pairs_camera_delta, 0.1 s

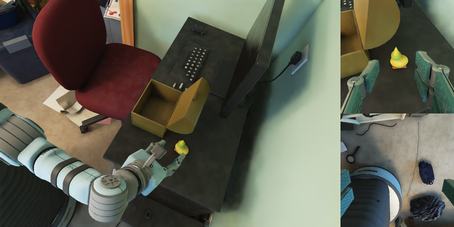R -357 539 463, -13 47 87, -39 79 -48, 120. L -4 107 575, 45 -18 87, 72 65 -24, 52. Camera 1411, 13 -47 -87

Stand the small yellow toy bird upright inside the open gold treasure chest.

R: position x=-2 y=+8 z=+15 | L: position x=-2 y=+8 z=+15
